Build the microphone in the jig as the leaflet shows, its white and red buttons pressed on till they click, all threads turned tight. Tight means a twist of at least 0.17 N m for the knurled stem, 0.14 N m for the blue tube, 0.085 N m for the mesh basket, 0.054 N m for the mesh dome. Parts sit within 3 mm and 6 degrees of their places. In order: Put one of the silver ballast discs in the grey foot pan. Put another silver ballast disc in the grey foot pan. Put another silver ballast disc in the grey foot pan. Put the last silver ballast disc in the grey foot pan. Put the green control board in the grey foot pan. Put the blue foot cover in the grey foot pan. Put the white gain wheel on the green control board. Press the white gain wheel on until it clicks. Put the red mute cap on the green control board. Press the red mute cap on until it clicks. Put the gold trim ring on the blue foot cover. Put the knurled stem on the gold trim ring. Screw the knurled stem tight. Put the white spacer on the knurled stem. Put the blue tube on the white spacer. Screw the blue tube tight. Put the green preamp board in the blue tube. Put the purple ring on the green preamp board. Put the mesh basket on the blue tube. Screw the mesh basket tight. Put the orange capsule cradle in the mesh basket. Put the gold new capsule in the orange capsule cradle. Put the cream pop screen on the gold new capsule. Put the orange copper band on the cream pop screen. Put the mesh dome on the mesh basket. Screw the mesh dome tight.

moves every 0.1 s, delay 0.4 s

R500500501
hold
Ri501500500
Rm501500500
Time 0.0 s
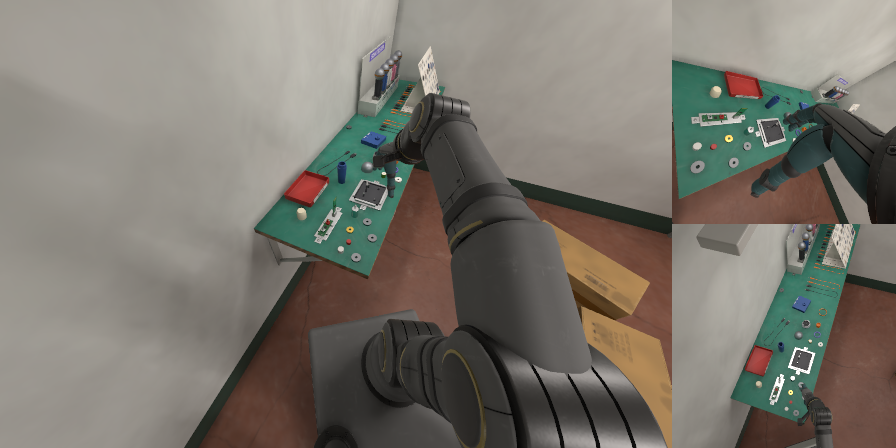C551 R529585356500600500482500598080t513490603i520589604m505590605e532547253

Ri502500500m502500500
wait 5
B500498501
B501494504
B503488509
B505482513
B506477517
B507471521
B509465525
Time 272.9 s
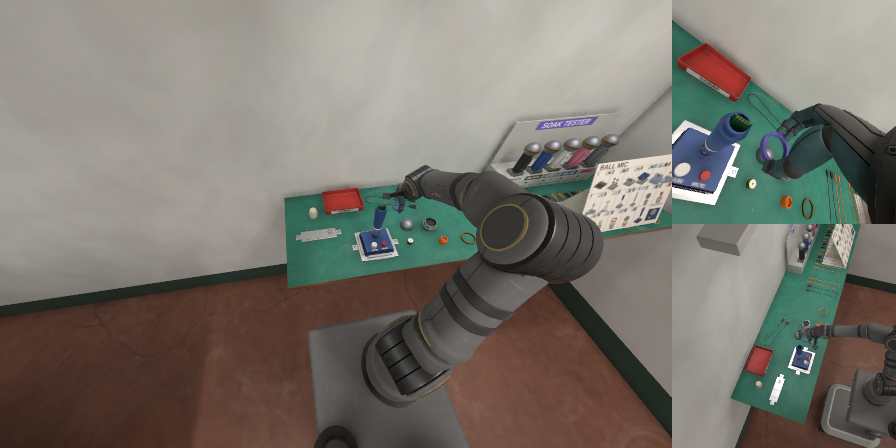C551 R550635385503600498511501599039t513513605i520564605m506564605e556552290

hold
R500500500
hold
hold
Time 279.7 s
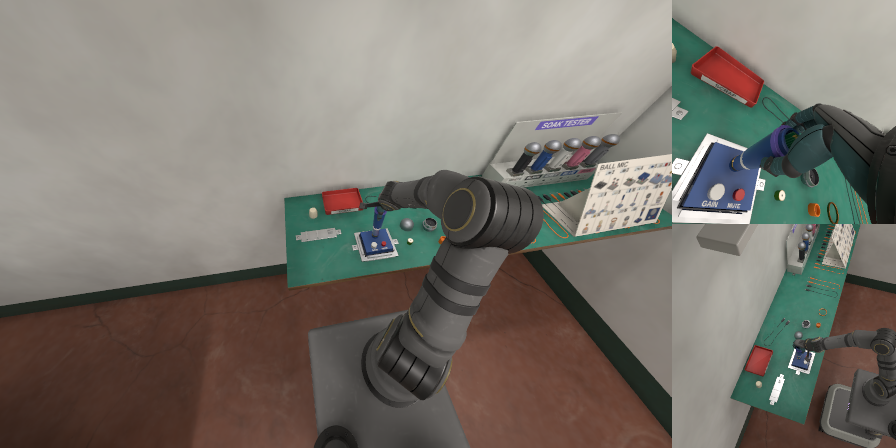C551 R540650387500600500519500598032t516514605i520560605m505558605e549554300

R500500500500494500500
R500500500500495500500
Rt492517496
hold
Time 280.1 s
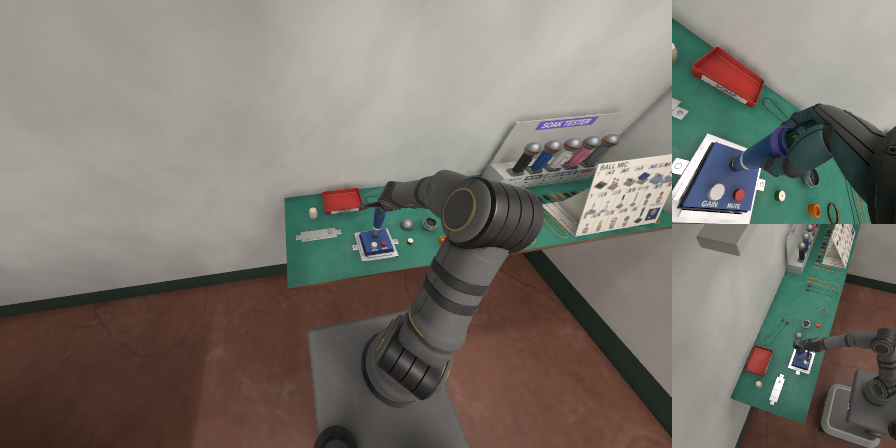C551 R540650387500600500517500599032t516514604i520560605m505558605e550554300

hold
R499500500500506500500
R500500500500513500500
R500500500500518500500
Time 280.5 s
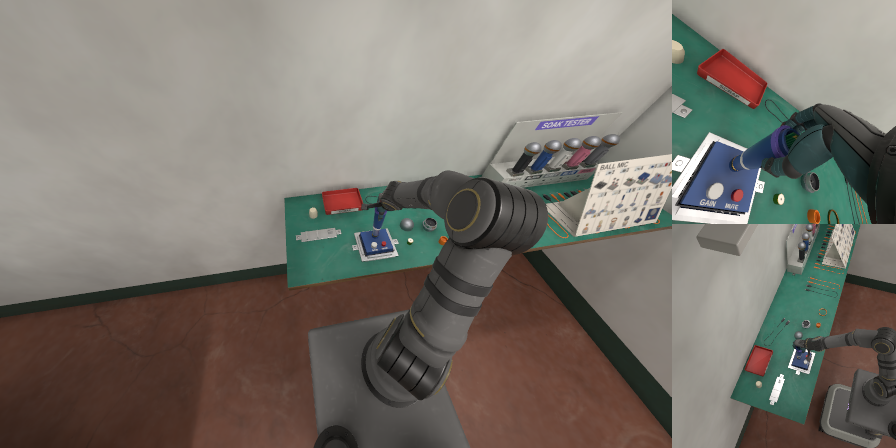C551 R541650387500600500513500599032t514514604i520560605m505559605e551554300

R501500500500520500500
R501500500500520500500
R501500499500519500500
R501500499500517500500t502517497i499492498m500490497
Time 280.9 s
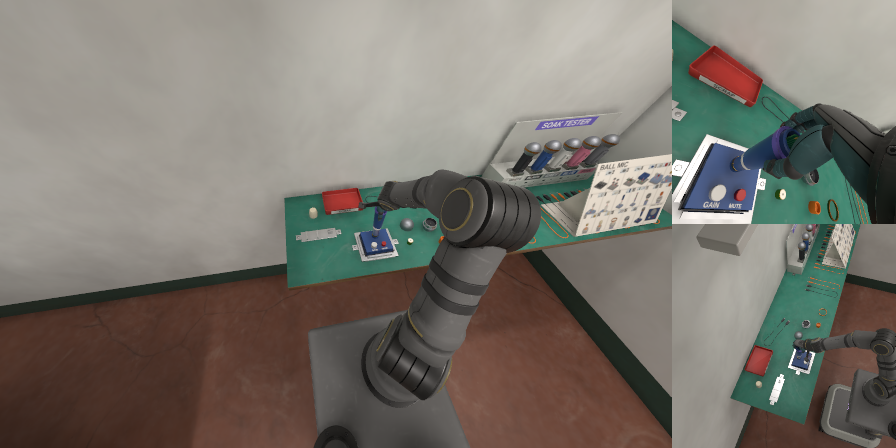C551 R540650387500600500527500596033t510514604i520559605m505559605e548554300

R501500499499514500500t505517497
R501500500499509500500t507517497m500489497
Rt508517498
hold
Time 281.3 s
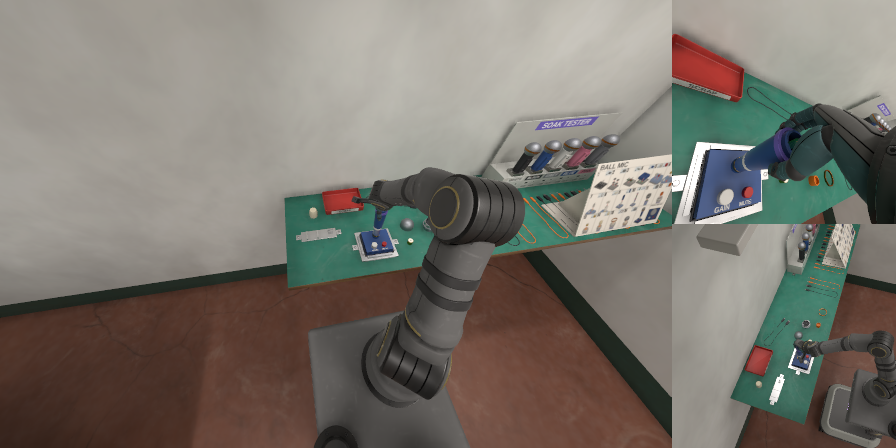C551 R540650387500600500549500587032t504514603i520558605m506560605e545555302

Rt510517498
Rt511518498
Rt509513499i498495499m498491498
Rt502505500i499498500m499497500
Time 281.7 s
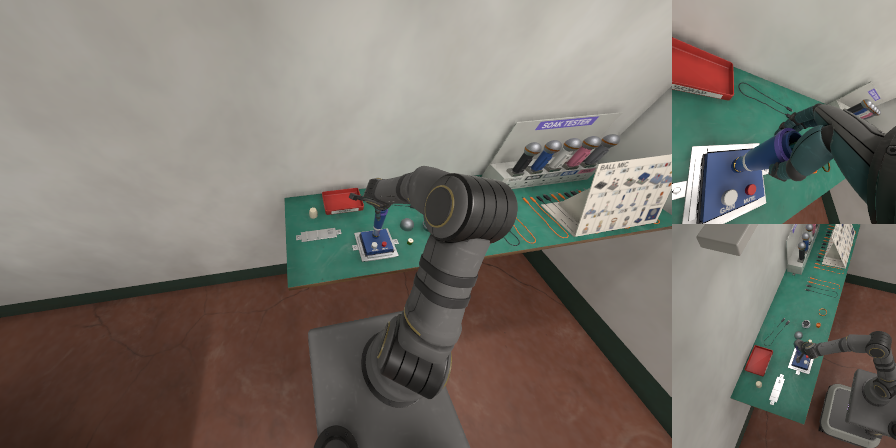C551 R540650387500600500556500583032t504514604i521557605m507560605e544555303

R501500499t499500500i500501500m500501500
Rt499499500
Rt499498500i500502500m501501500
Rt499497500i500502500m500502500
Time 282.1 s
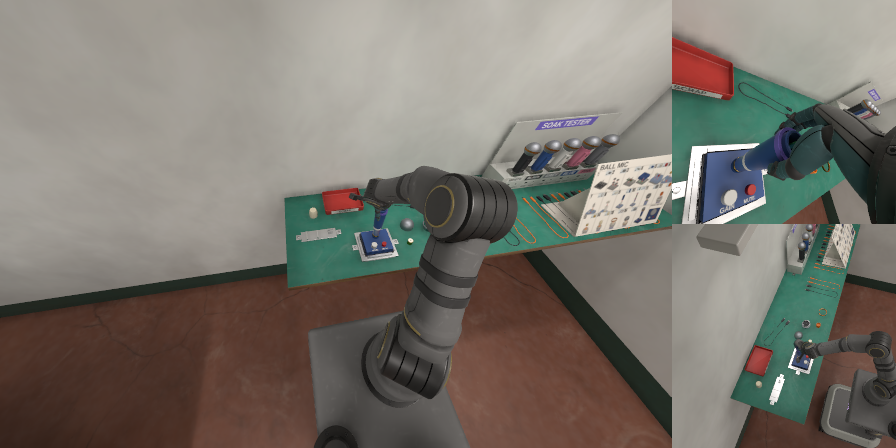C551 R540650387500600500556500583034t505513604i521559605m507562606e544555303

Rt501495500i500507500m500506500
R501500500t504492500i499514500m499511499
Rt506495500i499512500m499509499
Rt506497500i499507500m499505499
Rt504500500i500501500m499501500
hold
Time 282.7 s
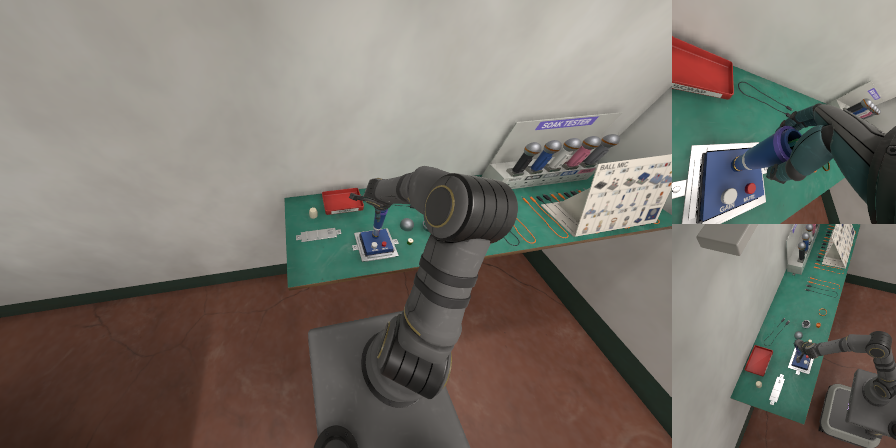C551 R540650387500600500556500583046t506508604i521566605m507568606e544555303

Rt501500500
Rt501500500
hold
hold
R500493500t500497500i500503500m500503500
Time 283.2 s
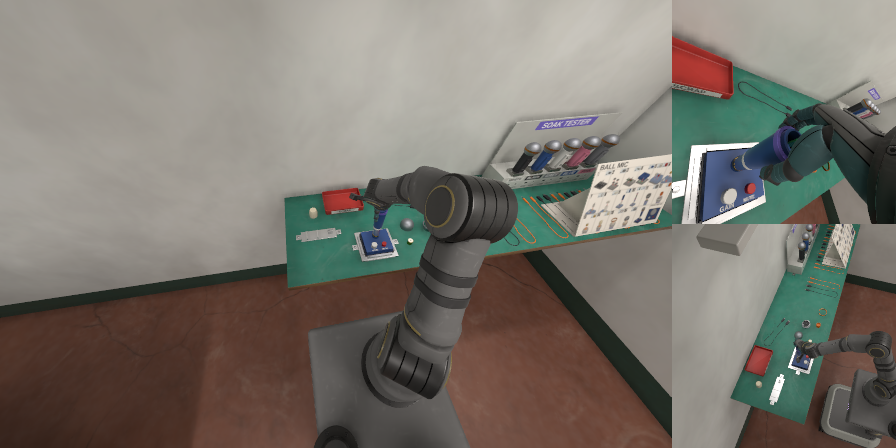C551 R540650387500600500556500583054t512506604i520573605m506573605e544555303

R500485500
R500474500
R500465501
R501461501
R500461500
R500469500
R500478500
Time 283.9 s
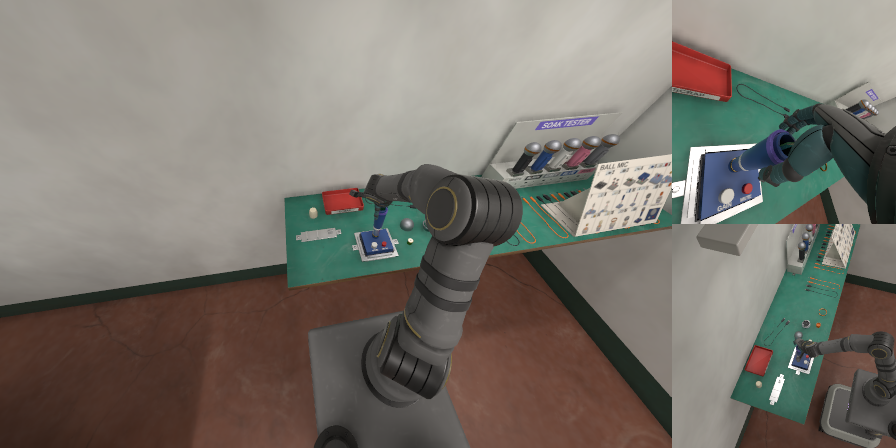C551 R540644387500600500556500583059t512503604i520575605m506576605e544553299

R500489500
R501495501
hold
hold
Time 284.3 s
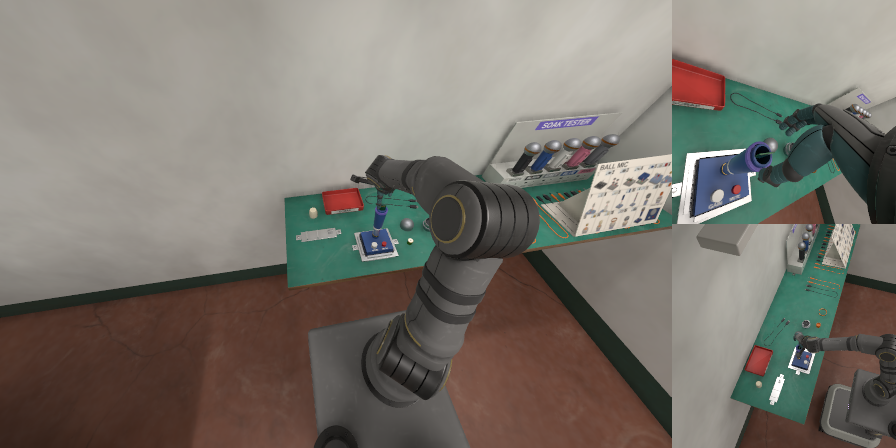C551 R540630387500600500556500583060t512503604i520576605m506576605e542550294

hold
hold
R504499504502501500500
R510498511505502499500
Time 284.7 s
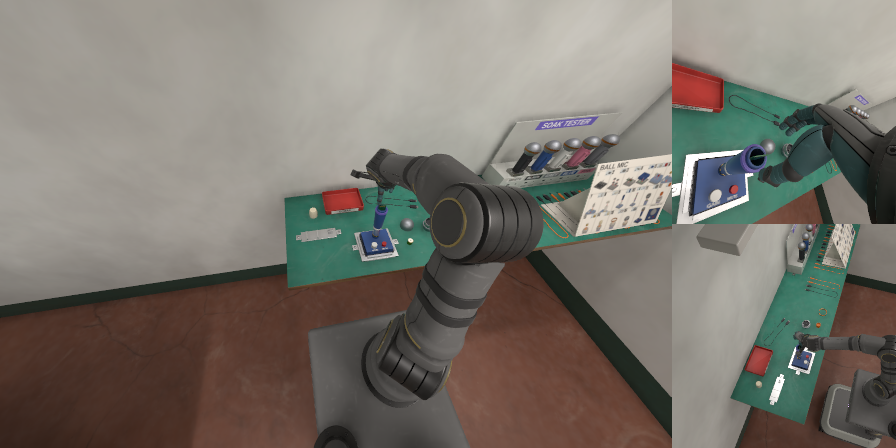C551 R540628387500600500556500583060t512503604i520576605m506576605e542550293

R517497519508503499500
R524497527511503499500
R529496533514503499500
R534496537517503498500
R537497540518502499500e513511518
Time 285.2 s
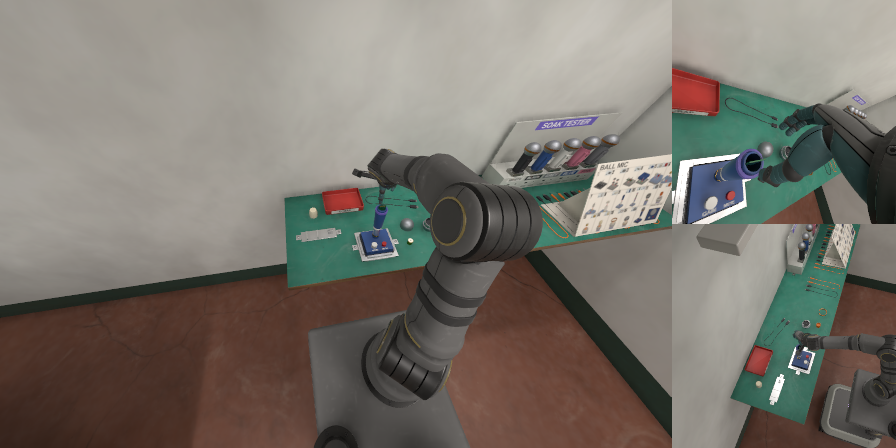C551 R544628390501600505558496582060t512503604i520576605m506576605e543550294

R539500540518500499500e515514520
R539505538517498500500
R538511534515496501500
R535518529511494502500e515521522
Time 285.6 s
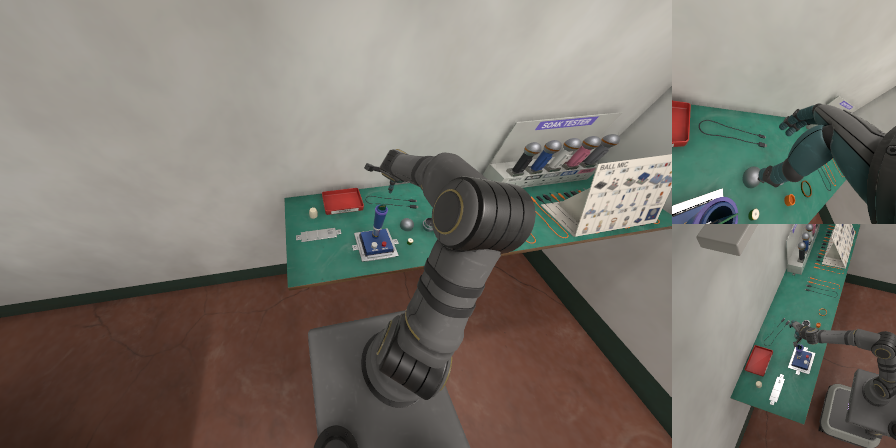C551 R555627404503597524560479577060t512503604i520576605m506576605e546554300

R534527522506492502500e514523522
R531536514500491502500e513524521
R530545505494491502500e513525520
R530550496490493501500e513525518
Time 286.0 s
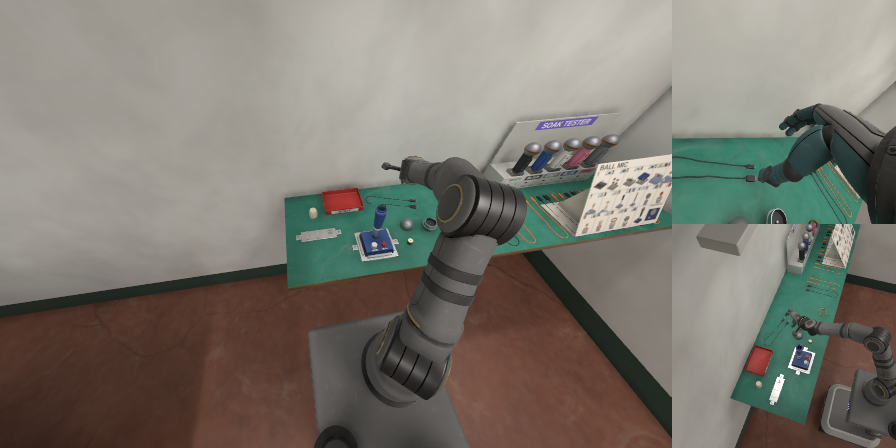C551 R569630418500591542558466574060t512503604i520576605m506576605e552560308

R531553488486495500500
R532553482484497499500
R532550478483499499500e508522512
R531545475483501497500e508520510
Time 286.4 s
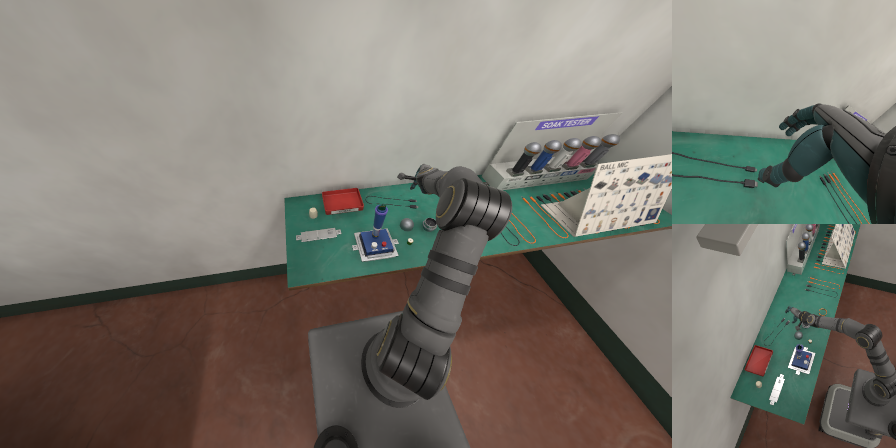C551 R580646420494593537550471582060t512503604i520576605m506576605e556569316

R529538475484502496500e506517508
R526530477486503496500e503514506
R521522482489503496500e502511504
R514514487492502497500e501508503
